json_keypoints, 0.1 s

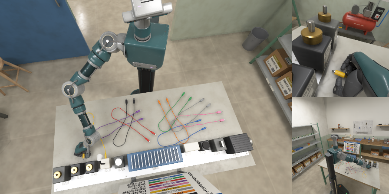R 638 -313 -4, 40 9 -91, 22 -98 0, 12, tips 18 28 106, 17 66 108, 7 44 74, -10 40 65, -21 39 60. Base. Camera 597 105 1142, -38 -6 -92, -18 98 1
{"arm": {"points": [589.8, -323.4, 105.4, 634.7, -297.1, -3.9, 641.8, -328.7, -3.8], "thumb": [17.7, 27.8, 105.9], "index": [17.3, 66.4, 107.5], "middle": [6.6, 44.0, 73.8], "ring": [-9.6, 40.1, 65.5], "little": [-21.3, 38.7, 59.6]}, "base": [0.0, 0.0, 0.000]}

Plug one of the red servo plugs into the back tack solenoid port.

{"arm": {"points": [589.7, -323.5, 103.5, 634.5, -297.2, -5.8, 641.6, -328.8, -5.8], "thumb": [17.4, 27.9, 106.8], "index": [17.1, 65.4, 108.0], "middle": [6.5, 44.1, 73.3], "ring": [-9.6, 40.1, 65.6], "little": [-21.1, 38.7, 59.6]}, "base": [-0.1, 0.0, 0.000]}
